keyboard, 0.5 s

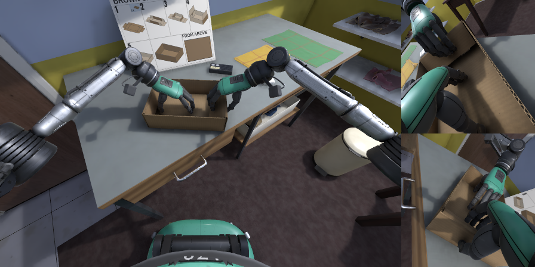R 75 390 378, -16 99 1, -99 -16 5, 38, tips 15 23 124, 21 76 126, 4 76 125, -13 73 122, -28 75 109. L -96 421 399, 2 100 1, -100 2 3, 96, tips 16 10 122, 21 -106 124, 4 -107 125, -13 -107 121, -28 -104 102. Base. Head 0 44. Camera 1217, 0 83 56, 100 0 0

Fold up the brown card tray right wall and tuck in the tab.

R> d5 f5 l2 x9 thumb 0 3 -1 index 0 -4 -1 middle 0 -4 0 ring 0 0 -1 little 0 -2 0 L> middle -1 0 0
